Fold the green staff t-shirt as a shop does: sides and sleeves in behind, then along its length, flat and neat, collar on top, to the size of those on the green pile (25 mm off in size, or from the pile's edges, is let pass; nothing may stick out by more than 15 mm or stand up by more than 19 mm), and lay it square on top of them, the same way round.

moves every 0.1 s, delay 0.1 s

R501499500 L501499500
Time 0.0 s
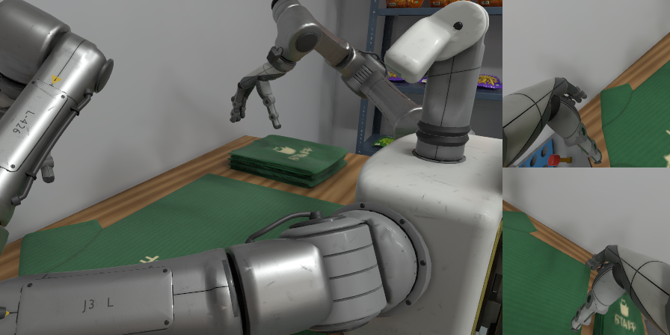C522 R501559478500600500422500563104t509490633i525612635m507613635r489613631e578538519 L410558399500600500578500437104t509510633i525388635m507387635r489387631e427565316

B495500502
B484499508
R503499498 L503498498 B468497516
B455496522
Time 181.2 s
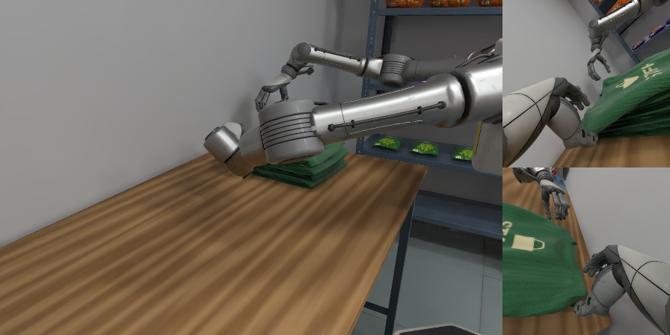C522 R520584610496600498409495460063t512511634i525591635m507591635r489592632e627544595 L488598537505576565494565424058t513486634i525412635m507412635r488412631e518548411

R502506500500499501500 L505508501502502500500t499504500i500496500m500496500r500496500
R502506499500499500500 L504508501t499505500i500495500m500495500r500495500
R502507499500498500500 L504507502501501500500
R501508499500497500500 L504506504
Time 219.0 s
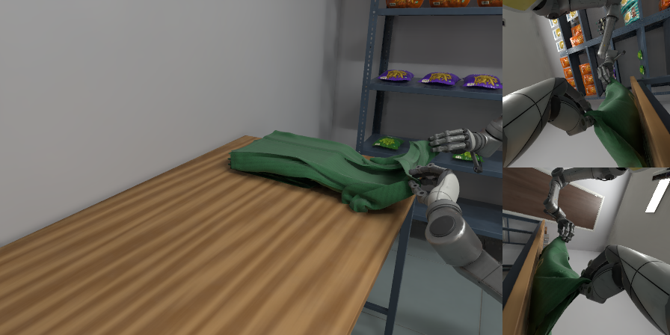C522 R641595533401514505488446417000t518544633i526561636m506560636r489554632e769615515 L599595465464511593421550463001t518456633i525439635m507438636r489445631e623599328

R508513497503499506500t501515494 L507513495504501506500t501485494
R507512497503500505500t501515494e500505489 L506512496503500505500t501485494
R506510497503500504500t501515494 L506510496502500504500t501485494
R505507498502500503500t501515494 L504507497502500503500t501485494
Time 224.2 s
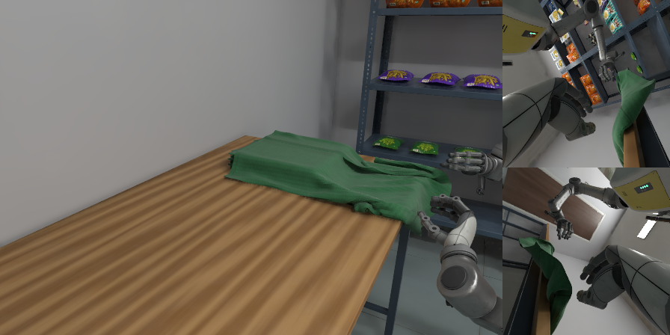C522 R655608532400493505499455411023t515531634i525570635m507570635r489571632e771621501 L605608452464493593412537469021t515468634i525431636m507430636r489430631e637604322

R516500499e512497498 L506501486t499504500i500496500m500496500r500496500e505495489
R510500499e506499499 L504500492e503497494
Re501500500 Le501500499
hold
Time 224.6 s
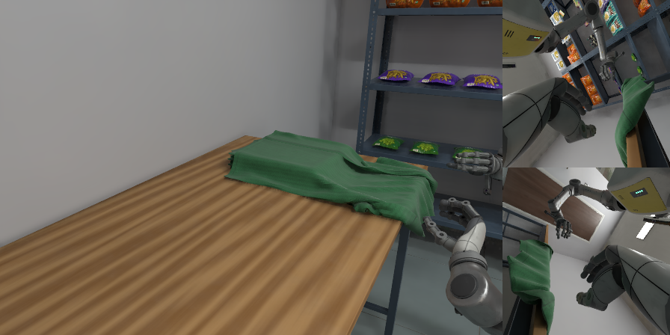C522 R659609532400493505499455411029t515528634i525573635m507573635r489574632e776620499 L607609447464492593412537469029t515472635i525427636m507426636r489426631e639602318

hold
hold
L501499499
Rt500499500m500501500 Lm500501500r500501500
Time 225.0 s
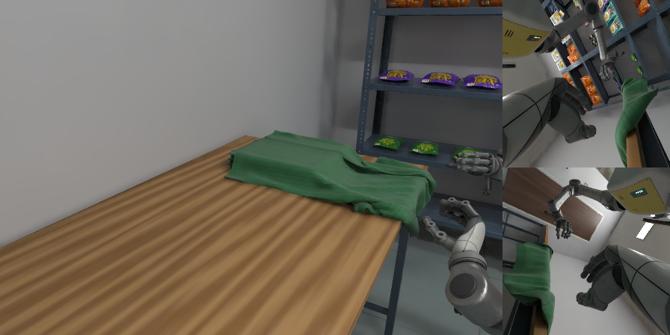C522 R659609532400493505499455411029t515528634i525574635m507573635r489574632e776620499 L607609447464492593412537469030t515472635i525427636m507426636r489426631e639602318

R500497501499500499500i500501500r500501500 L500497499500500499500t500501500i500499500m500499500r500499500
R500494502498500498500 L499494499499500497500t500500499i499500500m500501500r500501500
R499490503497500495500t500498500i500502500m500501500r500502500 L497490499497500495500t500502500i500498500m500498500r500498500
R498486505495500493500i500501500 L496486500496500492500t500501500i500499500m500499500r500499500
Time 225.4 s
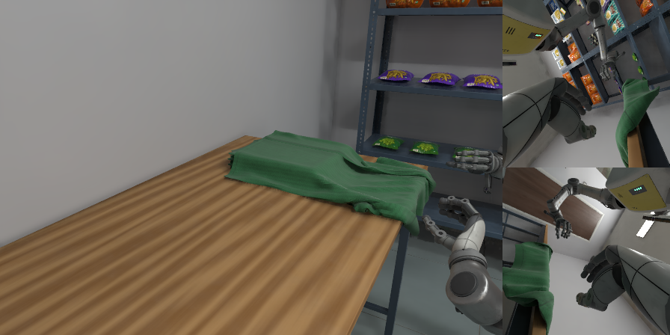C522 R659607533400496505498454411031t515527634i525574635m507574635r489575632e776620500 L606607447464495593413539469030t515472634i525426636m507426636r489426631e639602317

R498483507494500491500t500497500i500502500m500503500r500502500 L494483500495500490500t499503500i500497500m500497500r500497500
R498481508493500490500t500499500i500501500m500501500r500501500 L493482500495500489500t500501500i500499500m500499500r500499500
R497481508493500490500t500497500i500503500m500503500r500503500 L493481500495500489500t499503500i500497500m500497500r500497500
R496481508493500491500t500499500i500501500m500501500r500501500e507484526 L493481500495500489500t500501500i500499500m500499500r500499500
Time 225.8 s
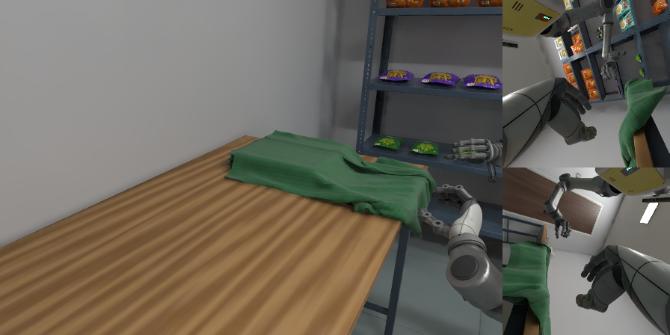C522 R658601536401510504491446416035t514525634i525576635m507577635r489577632e779616507 L603601448464507593420549465035t514475634i525424636m507424636r489423631e634597315

R495482507494500491500t499497500i500503500m500503500r500503500 L492481500494500490500t499503500i500497500m500497500r500497500
R495482507495500491500t500499500i500501500m500501500r500501500 L492482501494500491500t500501500i500500499m500500499r500499500
R494483507496500491500t500497500i500503500m500503500r500503500 L493484502494500492500t499503500i500497500m500497500r500497500
R493484506496500492500t500499500i500501500m500501500r500501499 L493485503494500494500t500501500i500499500m500499500r500499500
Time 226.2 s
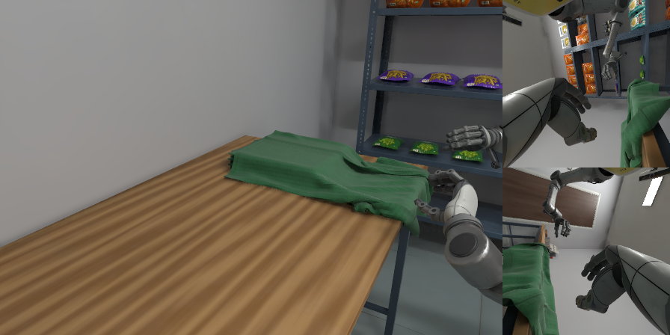C522 R655594539403524502483441421040t514523634i525579635m507579635r489580632e782609518 L600595448466520592427557461039t514477634i525422635m507422635r488421631e628590312

R493485505497501492500t500497500i500503500m500503500r500503499 L492485504493500495500t499503500i500496500m500496500r500497500
R493486505498501491500t500499500i500501500m500501500r500501500 L492485505493499495500t500501500i500499500m500499500r500499500
R491486504498501491500t500497500i500502500m500503500r500502500 L492486505493498495500t500503500i500497500m500497500r500497500
R491486505498501491500t500499500m500501500 L492487506492498495500t500501500i500499500m500499500r500499500
